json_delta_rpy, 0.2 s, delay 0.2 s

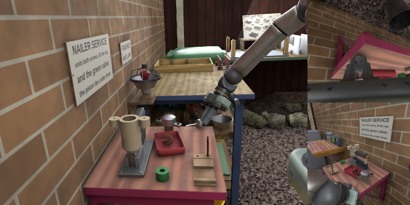R 374 -332 25, 55 34 -77, -53 85 0, 12. Camera 429 643 441, 15 -94 -32, -99 -13 -6

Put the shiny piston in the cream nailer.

{"arm": {"position": {"x": 3.2, "y": 4.8, "z": 18.2}, "rotation": {"roll": -1.5, "pitch": -0.5, "yaw": 0.8}, "grip": 0.00}}
